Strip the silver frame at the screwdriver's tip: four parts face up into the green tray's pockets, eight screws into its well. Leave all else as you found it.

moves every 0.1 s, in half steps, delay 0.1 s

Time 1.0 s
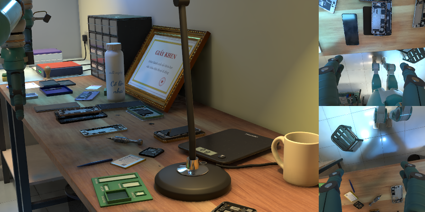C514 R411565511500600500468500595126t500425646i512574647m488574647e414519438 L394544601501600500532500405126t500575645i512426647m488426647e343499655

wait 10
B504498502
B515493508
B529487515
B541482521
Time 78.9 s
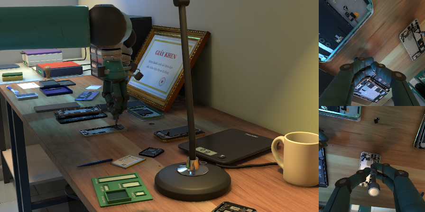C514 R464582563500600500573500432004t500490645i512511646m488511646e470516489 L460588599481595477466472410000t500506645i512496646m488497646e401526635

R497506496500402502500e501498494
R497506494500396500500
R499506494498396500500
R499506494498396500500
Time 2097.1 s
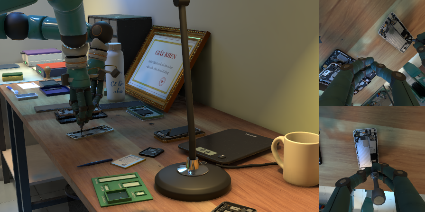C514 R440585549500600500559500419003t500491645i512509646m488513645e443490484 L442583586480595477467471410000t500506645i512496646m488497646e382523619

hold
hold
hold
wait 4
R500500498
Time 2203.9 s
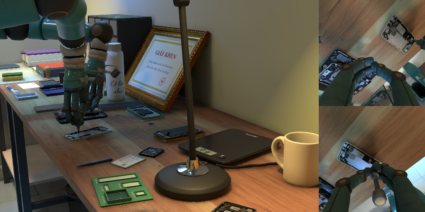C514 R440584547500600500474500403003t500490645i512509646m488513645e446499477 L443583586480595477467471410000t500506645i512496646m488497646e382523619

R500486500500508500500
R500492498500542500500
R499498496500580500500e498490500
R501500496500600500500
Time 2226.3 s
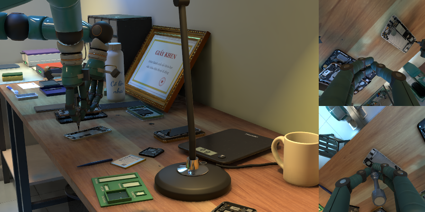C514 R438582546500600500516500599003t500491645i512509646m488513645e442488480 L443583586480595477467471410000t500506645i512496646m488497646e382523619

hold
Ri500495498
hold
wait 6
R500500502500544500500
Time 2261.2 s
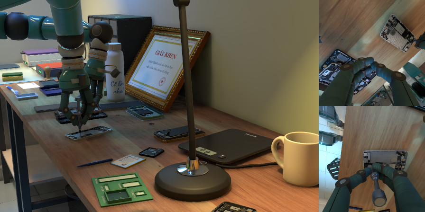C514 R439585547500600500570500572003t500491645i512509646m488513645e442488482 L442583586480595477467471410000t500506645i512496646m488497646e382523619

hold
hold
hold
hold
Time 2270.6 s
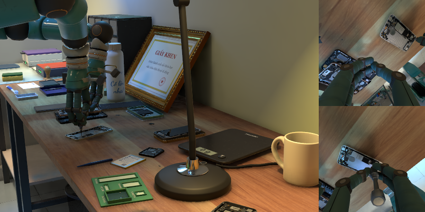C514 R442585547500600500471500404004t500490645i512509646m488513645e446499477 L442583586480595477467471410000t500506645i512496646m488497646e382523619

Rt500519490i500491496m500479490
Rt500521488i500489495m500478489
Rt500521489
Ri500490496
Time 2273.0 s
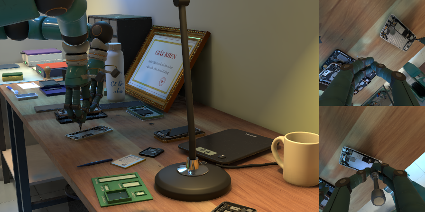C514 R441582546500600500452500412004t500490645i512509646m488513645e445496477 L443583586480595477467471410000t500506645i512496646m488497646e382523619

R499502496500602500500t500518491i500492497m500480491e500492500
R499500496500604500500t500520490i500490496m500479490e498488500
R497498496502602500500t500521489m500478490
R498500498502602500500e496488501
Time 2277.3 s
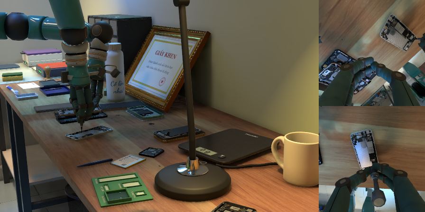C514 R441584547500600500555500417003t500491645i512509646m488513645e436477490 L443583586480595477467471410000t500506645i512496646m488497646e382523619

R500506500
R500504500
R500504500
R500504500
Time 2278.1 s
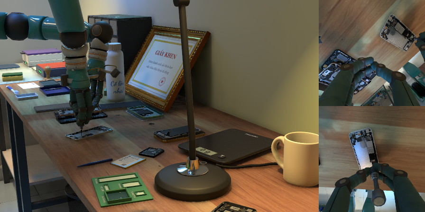C514 R441585547500600500556500417004t500490645i512509646m488513645e436477491 L442583586480595477467471410000t500506645i512496646m488497646e382523619

Rt500521489i500489496m500478490
hold
Ri500490496
hold
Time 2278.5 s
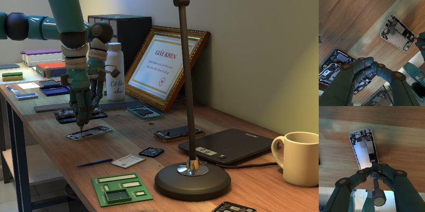C514 R441585547500600500556500417003t500491645i512509646m488513645e436477491 L442583586480595477467471410000t500506645i512496646m488497646e382523619

hold
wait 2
R500498500
R500494500
R500494500t500518490i500492496m500480490
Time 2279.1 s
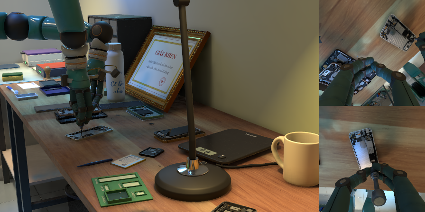C514 R441585547500600500556500417003t500491645i512509646m488513645e436477490 L443583586480595477467471410000t500506645i512496646m488497646e382523619

Rt500514493i500495498m500483492
R500500500
R500502500
R500504500
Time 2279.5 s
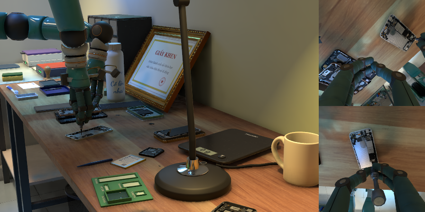C514 R441585547500600500556500417004t500490645i512509646m488513645e436477490 L443583586480595477467471410000t500506645i512496646m488497646e382523619

R500504500
R500504500
R500504500
hold
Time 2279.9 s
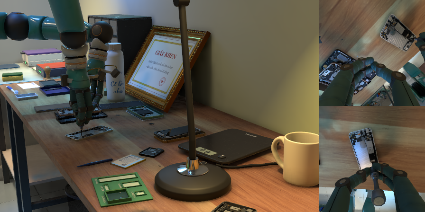C514 R441585547500600500556500417004t500490645i512509646m488513645e436477491 L443583586480595477467471410000t500506645i512496646m488497646e382523619

Rt500516492i500494497m500482492
Rt500518491i500492496m500481491
Rt500520490i500490496m500479490
Rt500521489i500490496m500478490
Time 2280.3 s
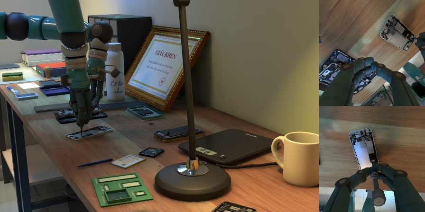C514 R441585547500600500556500417003t500490645i512509646m488513645e436477491 L442583586480595477467471410000t500506645i512496646m488497646e382523619

hold
hold
hold
hold
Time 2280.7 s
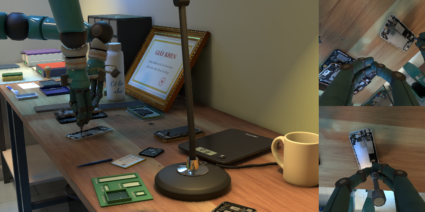C514 R441585547500600500556500417003t500491645i512509646m488513645e436477491 L442583586480595477467471410000t500506645i512496646m488497646e382523619

hold
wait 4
R500498500
R500494500
Rt500518491i500492497m500480491
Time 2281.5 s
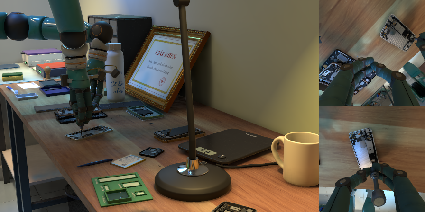C514 R441585547500600500556500417003t500491645i512509646m488513645e436477490 L443583586480595477467471410000t500506645i512496646m488497646e382523619

Rt500514493i500495498m500483492
R500500498
R500502500
R500504500
R500504500
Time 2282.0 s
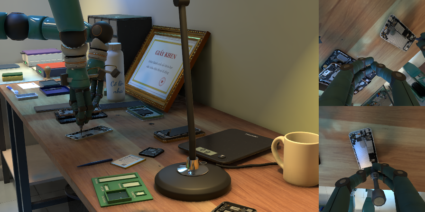C514 R441585547500600500556500417004t500490645i512509646m488513645e436477490 L443583586480595477467471410000t500506645i512496646m488497646e382523619

R500504500
R500504500
hold
Rt500517492i500493497m500481492
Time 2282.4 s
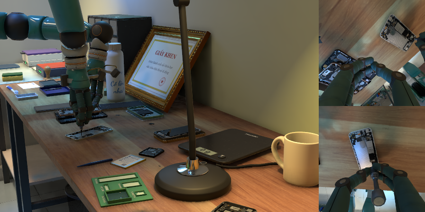C514 R441585547500600500556500417004t500490645i512509646m488513645e436478491 L442583586480595477467471410000t500506645i512496646m488497646e382523619

Rt500519490i500491496m500480491
Rt500521489i500490496m500478490
hold
hold
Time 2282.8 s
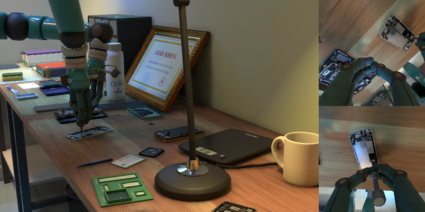C514 R441585547500600500556500417003t500491645i512509646m488513645e436478491 L442583586480595477467471410000t500506645i512496646m488497646e382523619

hold
hold
hold
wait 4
R500504500500496500500
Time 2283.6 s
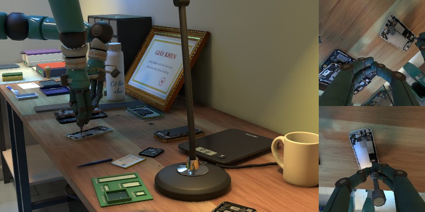C514 R441585547500600500556500417003t500491645i512509646m488513645e436478491 L442583586480595477467471410000t500506645i512496646m488497646e382523619

R500504500498472500500e502504500
R498504498498442500500
R498504498500418500500
R498504498500406500500e512518488
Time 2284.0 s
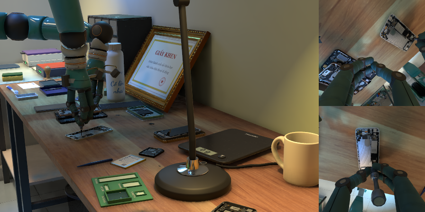C514 R440585547500600500577500436003t500491645i512509646m488513645e437479490 L442583586480595477467471410000t500506645i512496646m488497646e382523619

R498504498498400500500
R497504496498398500500
R499504494498398500500e512518484
R499504494498398500500
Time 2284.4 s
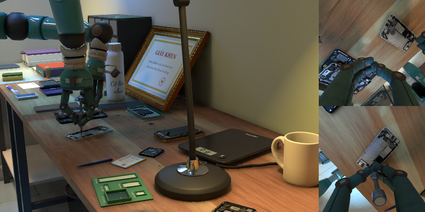C514 R440585547500600500599500513003t500491645i512509646m488513645e440483486 L442583586480595477467471410000t500506645i512496646m488497646e382523619

R499504496500396500500
R499504496500404500500e508514487
R499504496500440500500
hold
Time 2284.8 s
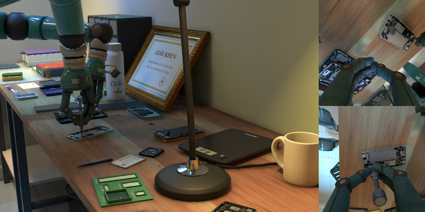C514 R440585546500600500573500569003t500491645i512509646m488513645e441486483 L442583586480595477467471410000t500506645i512496646m488497646e382523619

R500504498498496500500
hold
hold
R500504498500500500500
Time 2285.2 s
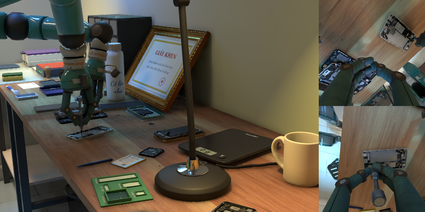C514 R440585546500600500571500570003t500491645i512509646m488513645e441486483 L442583586480595477467471410000t500506645i512496646m488497646e382523619

hold
hold
hold
hold
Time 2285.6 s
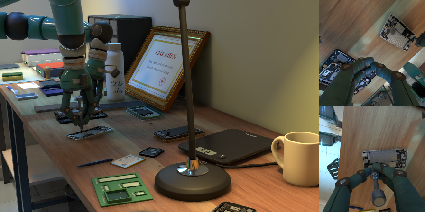C514 R440585546500600500571500570003t500491645i512509646m488513645e441486483 L442583586480595477467471410000t500506645i512496646m488497646e382523619

hold
hold
hold
hold
hold
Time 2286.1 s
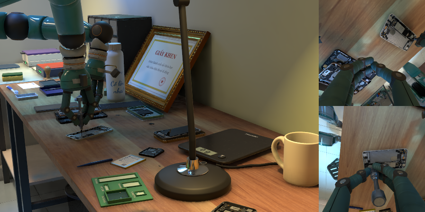C514 R440585546500600500571500570003t500491645i512509646m488513645e441486483 L442583586480595477467471410000t500506645i512496646m488497646e382523619

R500504498500472500500
R500504498498440500500
R501504496498414500500e507516491
R501504496498402500500
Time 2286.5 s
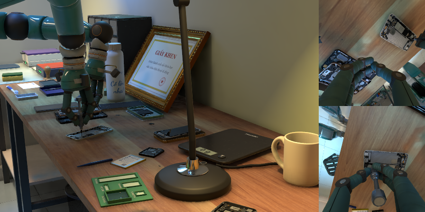C514 R440585546500600500548500588003t500491645i512509646m488513645e442488482 L442583586480595477467471410000t500506645i512496646m488497646e382523619

R501504496498396500500e507516491
R503506495498396500500
R504506497500396500500e505512493
R504504497500396500500
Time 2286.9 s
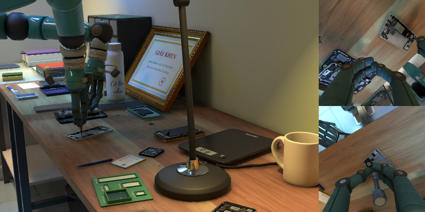C514 R440585545500600500475500597003t500491645i512509646m488513645e443490480 L442583586480595477467471410000t500506645i512496646m488497646e382523619

R504506497498394500500
R504506497498402500500e505516493
R502504500498438500500
R500504500498476500500
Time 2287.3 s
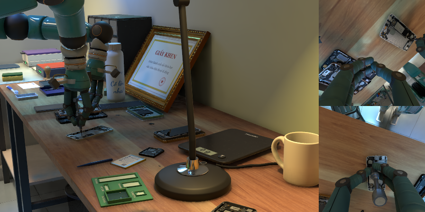C514 R441585545500600500418500557003t500491645i512509646m488513645e444493479 L442583586480595477467471410000t500506645i512496646m488497646e382523619

hold
R500506498
hold
hold
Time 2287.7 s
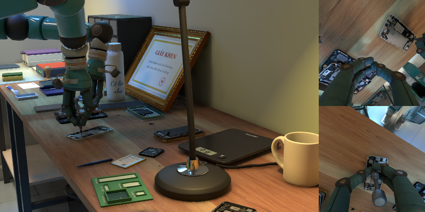C514 R441585545500600500415500553003t500491645i512509646m488513645e444493479 L442583586480595477467471410000t500506645i512496646m488497646e382523619

hold
hold
hold
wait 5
R500504500500470500500
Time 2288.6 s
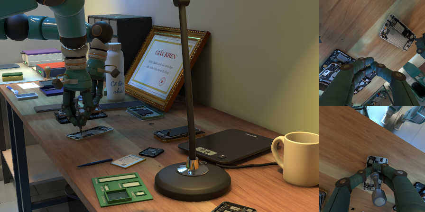C514 R441585545500600500415500553003t500491645i512509646m488513645e444493479 L442583586480595477467471410000t500506645i512496646m488497646e382523619

R502506500500438500500e502508500
R502506500500414500500
R502504500498402500500
R502504502498396500500e504510499
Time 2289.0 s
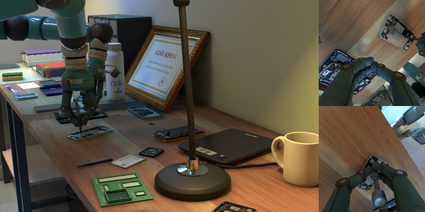C514 R441585545500600500400500508003t500491645i512509646m488513645e445494478 L442583586480595477467471410000t500506645i512496646m488497646e382523619

R502504502498394500500
R501504504500394500500e502512502
R501504504500394500500
R500504502498394500500e502508500
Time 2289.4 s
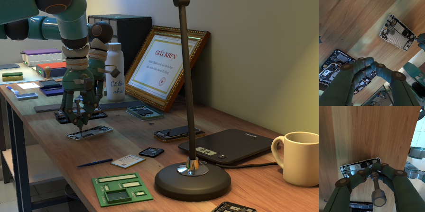C514 R441585546500600500430500428003t500491645i512509646m488513645e445497478 L442583586480595477467471410000t500506645i512496646m488497646e382523619

R500504502498402500500
R498504502500438500500
R500504500500478500500
R500504498500496500500
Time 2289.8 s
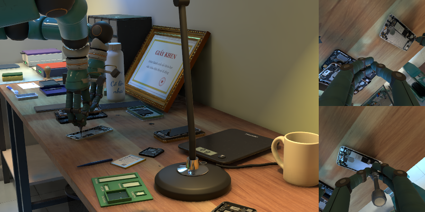C514 R441585547500600500470500405003t500491645i512509646m488513645e446498478 L442583586480595477467471410000t500506645i512496646m488497646e382523619

hold
hold
hold
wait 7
R500498500
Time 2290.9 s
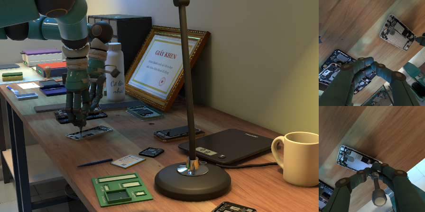C514 R441585547500600500471500404003t500491645i512509646m488513645e446499477 L442583586480595477467471410000t500506645i512496646m488497646e382523619

R500494500
Rt500518491i500491497m500480491
Rt500514494i500495498m500483493
R502498500
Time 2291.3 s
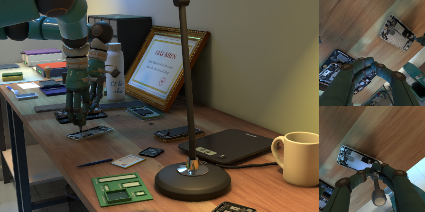C514 R441585547500600500470500404003t500491645i512509646m488513645e446498477 L443583586480595477467471410000t500506645i512496646m488497646e382523619

R504498501t500514493
R504500501t500515493
R502504500
R500506500
